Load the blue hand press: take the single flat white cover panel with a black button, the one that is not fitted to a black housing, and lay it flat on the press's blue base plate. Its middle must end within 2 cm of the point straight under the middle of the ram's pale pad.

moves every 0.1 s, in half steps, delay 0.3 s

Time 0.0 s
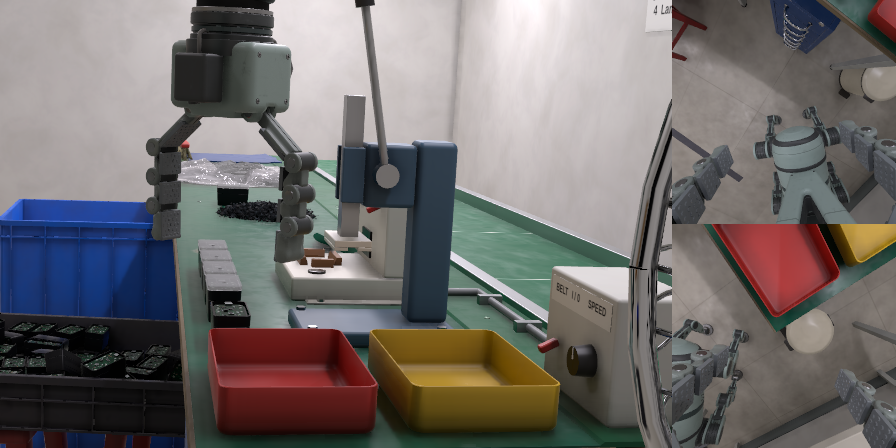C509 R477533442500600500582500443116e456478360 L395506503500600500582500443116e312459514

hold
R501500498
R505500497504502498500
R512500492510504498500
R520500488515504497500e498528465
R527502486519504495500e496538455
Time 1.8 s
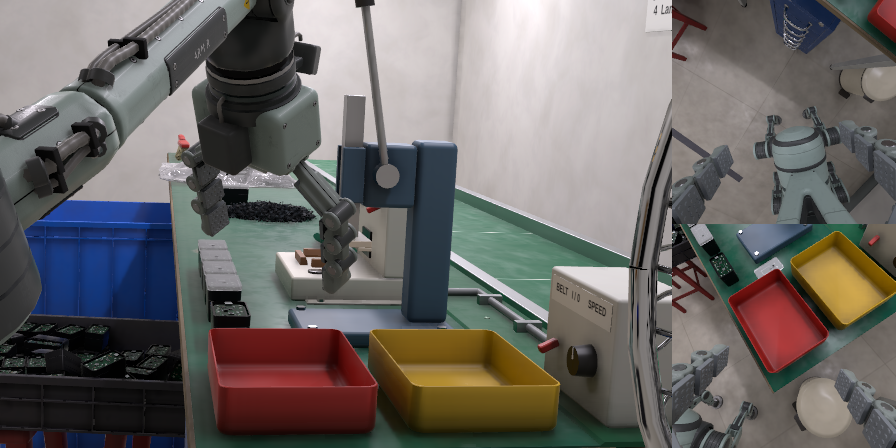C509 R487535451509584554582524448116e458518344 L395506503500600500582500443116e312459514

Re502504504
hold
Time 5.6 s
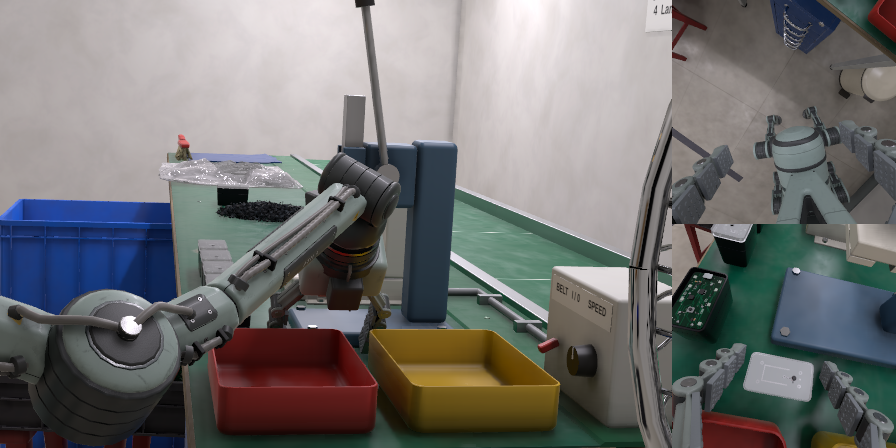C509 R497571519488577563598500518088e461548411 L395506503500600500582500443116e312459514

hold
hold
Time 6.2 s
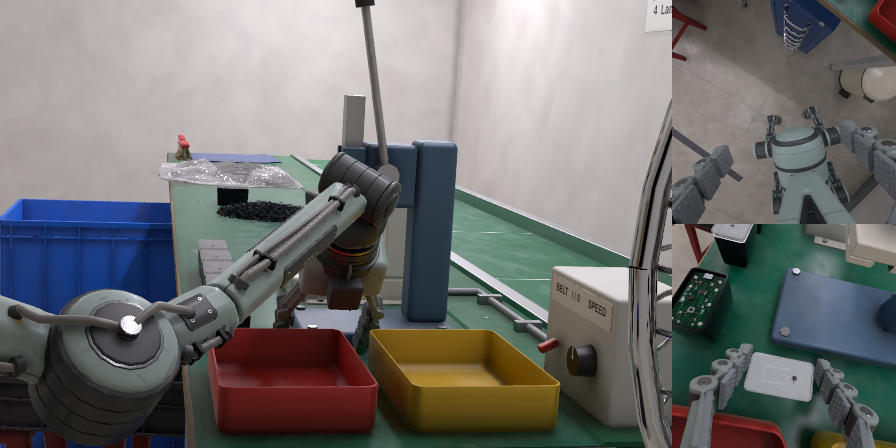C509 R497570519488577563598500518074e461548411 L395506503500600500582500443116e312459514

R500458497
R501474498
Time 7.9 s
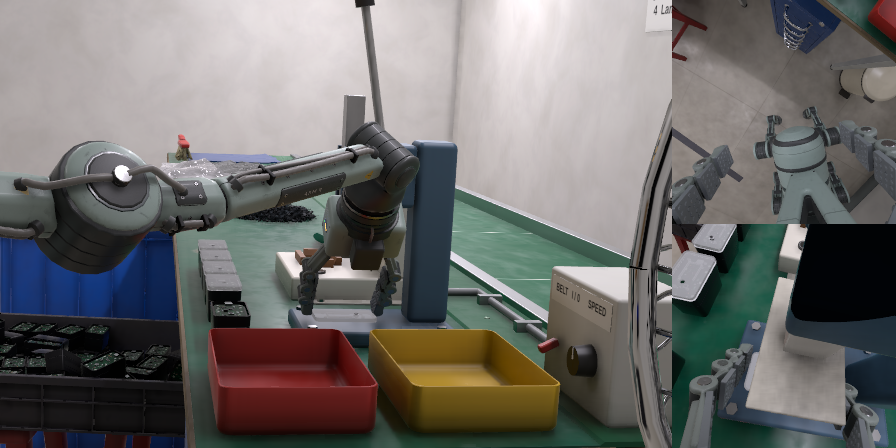C509 R503565542488577563598501518074e451525443 L395506503500600500582500443116e312459514

R500502500500500500512
hold
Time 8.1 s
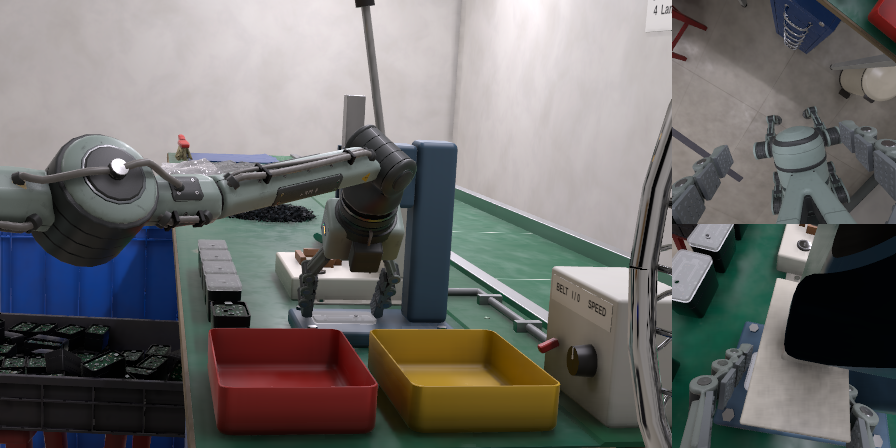C509 R503565543488577563598500518074e451525444 L395506503500600500582500443116e312459514

hold
hold
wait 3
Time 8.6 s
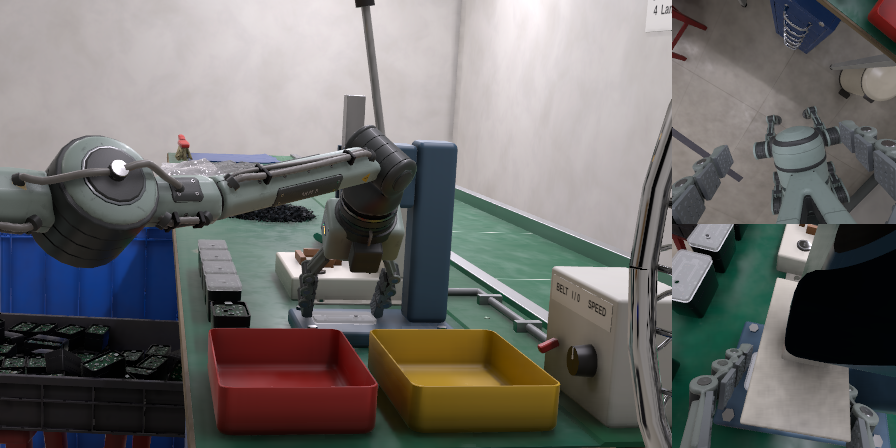C509 R503565543488577563598500518074e451525444 L395506503500600500582500443116e312459514

hold
R502492494
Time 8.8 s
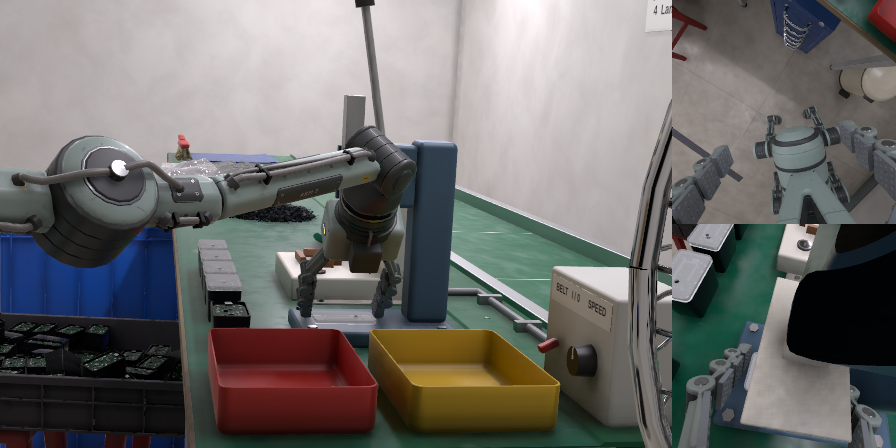C509 R503566543488577563598500518081e451525444 L395506503500600500582500443116e312459514

R504482483
R505468465
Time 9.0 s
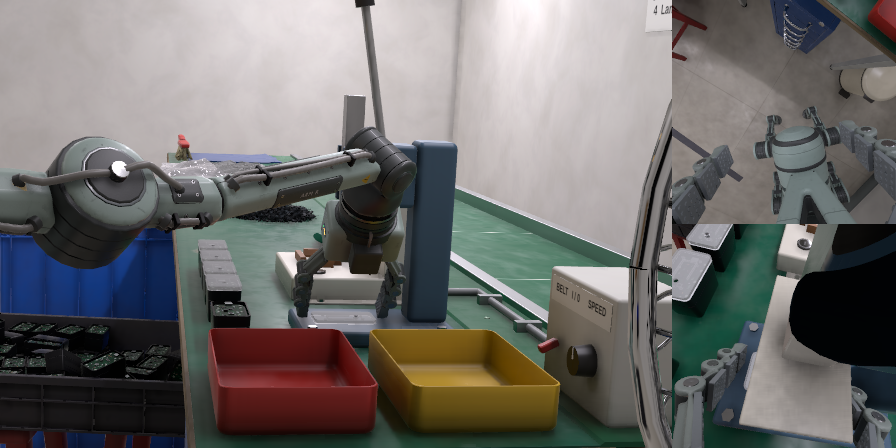C509 R503566543488577563598500518086e451525444 L395506503500600500582500443116e312459514

R508452450
R508440437
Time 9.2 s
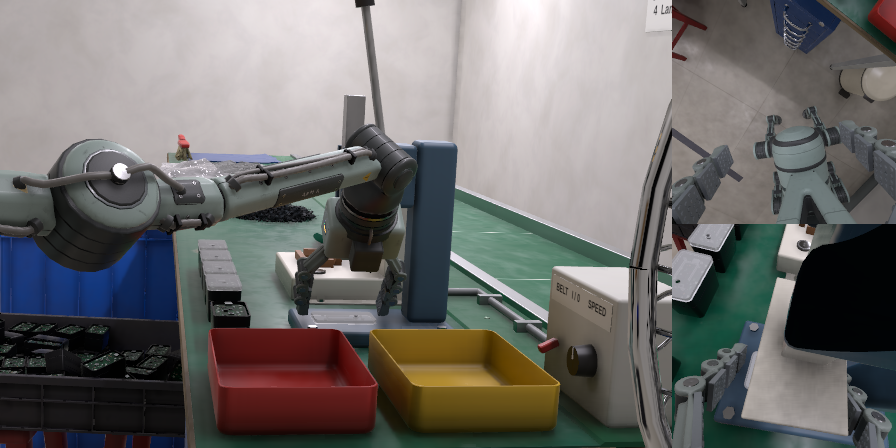C509 R503565542488577563598500518086e451525443 L395506503500600500582500443116e312459514

R506436433e534506437
R504438433e530498439
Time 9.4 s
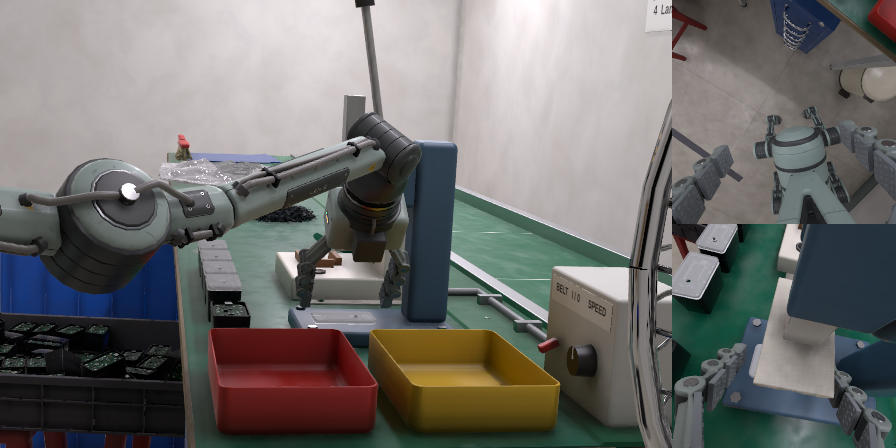C509 R504560538489577563598500518086e454529438 L395506503500600500582500443116e312459514

R499440432
R494446438
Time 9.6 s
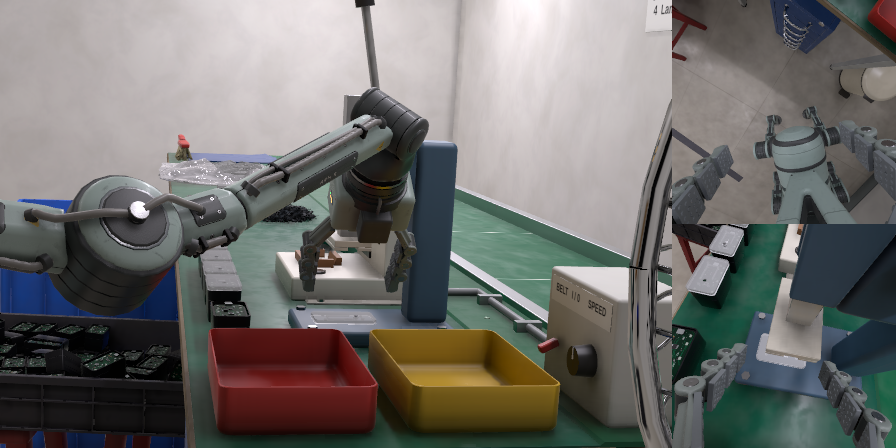C509 R505554531489577563598500517086e458531431 L395506503500600500582500443116e312459514

R488458451
R489474470
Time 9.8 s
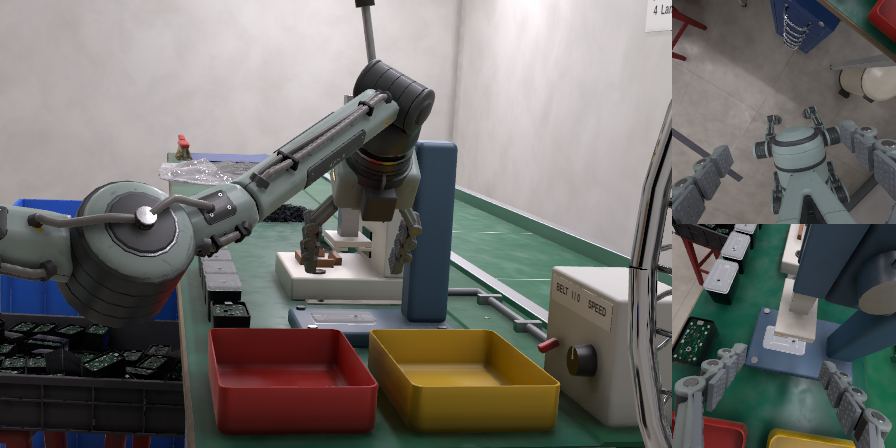C509 R505547523489577563599500517086e462531424 L395506503500600500582500443116e312459514

R495488488
R500496497
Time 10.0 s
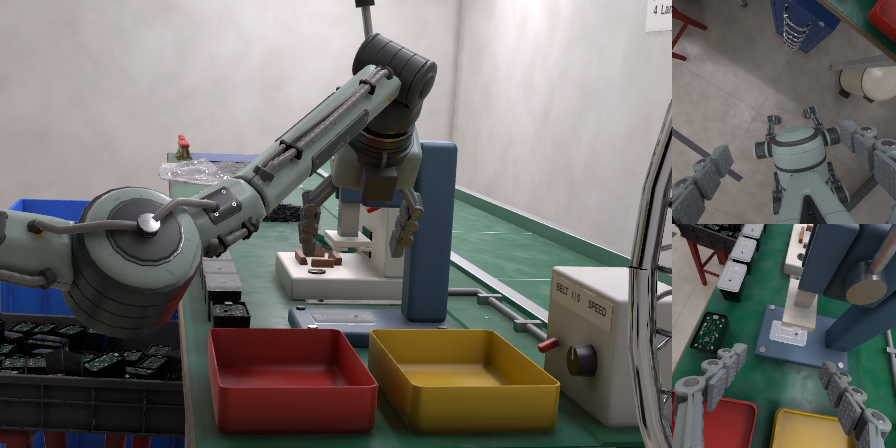C509 R504541517489577563599500517086e464531418 L395506503500600500582500443116e312459514

hold
hold
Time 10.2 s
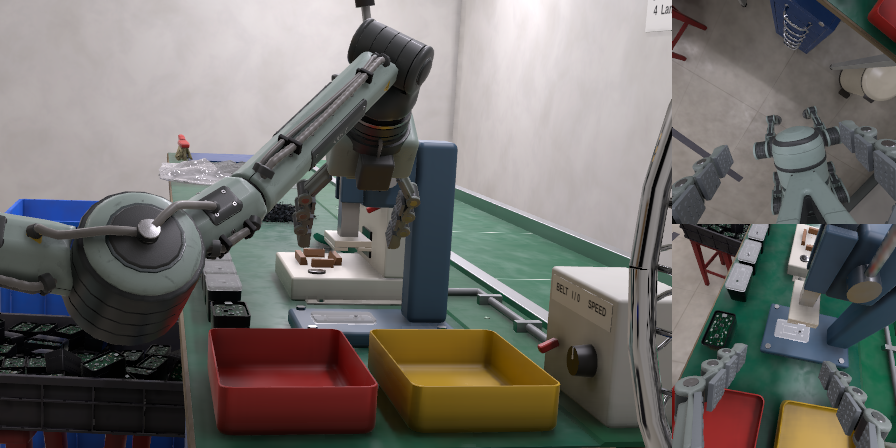C509 R503539514489577563598500517086e465532415 L395506503500600500582500443116e312459514

hold
hold
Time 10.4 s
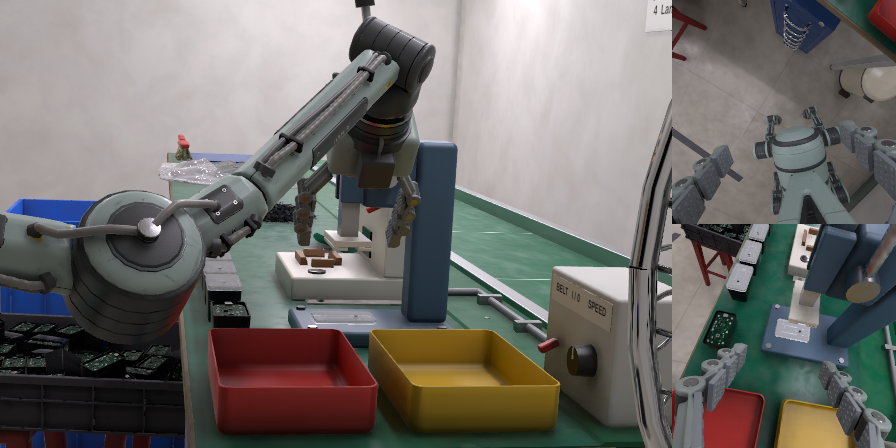C509 R503539514489577563598500518086e465532415 L395506503500600500582500443116e312459514

hold
hold
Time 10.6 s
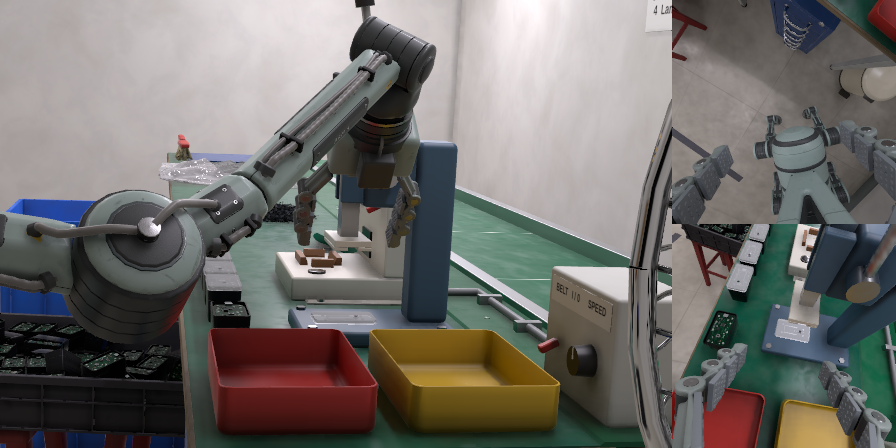C509 R503539514488577563598500518086e465532415 L395506503500600500582500443116e312459514

hold
hold
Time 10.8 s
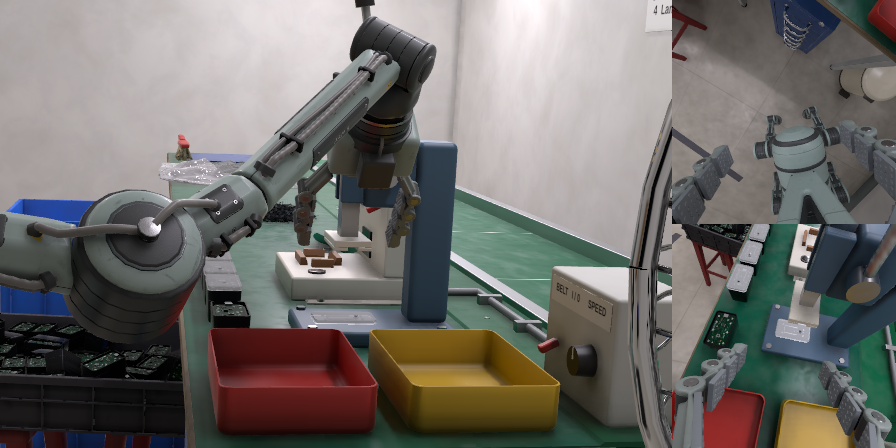C509 R503539514488577563598500518086e465532415 L395506503500600500582500443116e312459514

hold
hold
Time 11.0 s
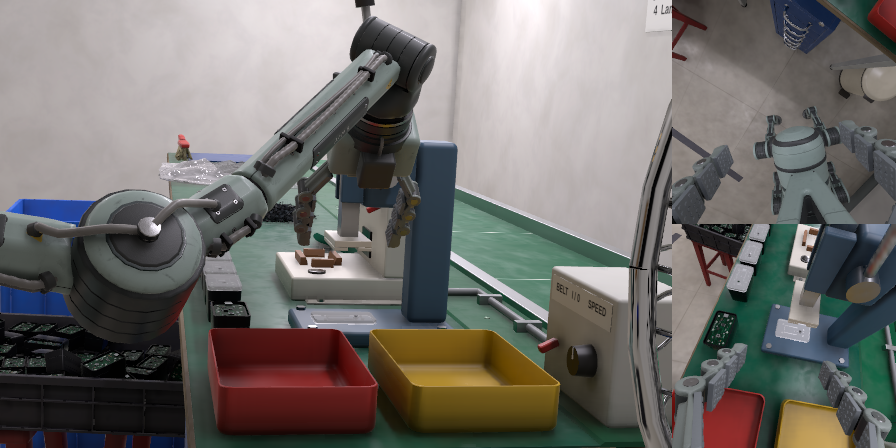C509 R503539514488577563598500518086e465532415 L395506503500600500582500443116e312459514

hold
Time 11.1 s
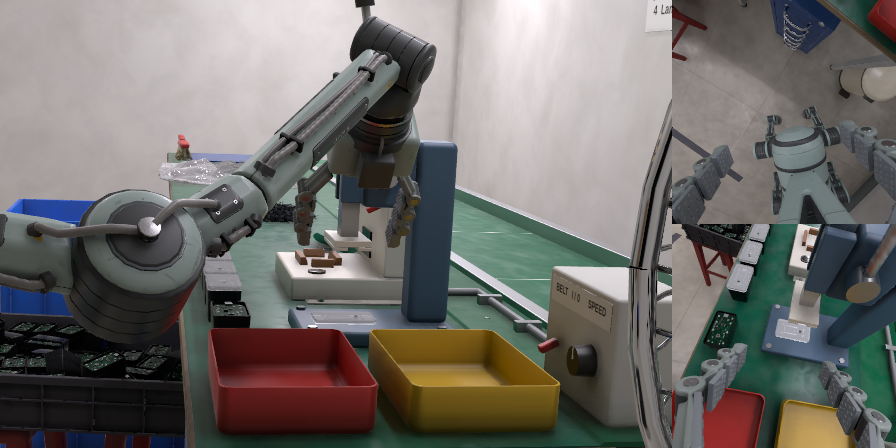C509 R503539514488577563598500518086e465532415 L395506503500600500582500443116e312459514

hold
hold
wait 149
done
